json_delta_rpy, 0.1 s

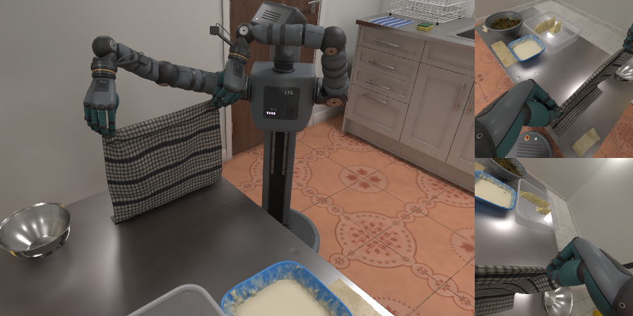R 533 -437 346, 10 -5 -99, 96 26 8, 0, tips 14 39 125, 19 51 126, 4 50 126, -12 47 122, -28 50 109. L 303 -204 342, -2 -57 -82, -89 -36 27, 0, tips 14 -43 124, 17 -55 127, 4 -52 126, -13 -47 122, -28 -49 109. Camera 1356 23 832, -83 -12 -55, -14 99 -1

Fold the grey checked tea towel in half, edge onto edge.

{}
